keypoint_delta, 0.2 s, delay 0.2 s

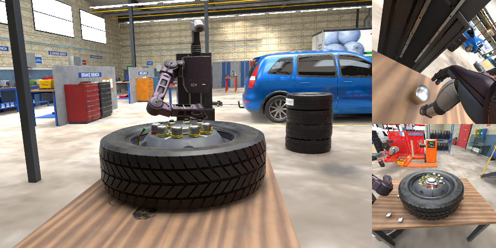R 103 399 1846, 0 100 1, 46 0 89, 59, tips 13 3 105, 20 75 106, 5 75 105, -8 33 56, -18 33 50. Base. Camera 463, -1 17 99, 100 3 0

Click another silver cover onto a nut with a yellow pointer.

R499522505498500495502501503t500500500i500500500m500500500r500500500l499500499 B500500500
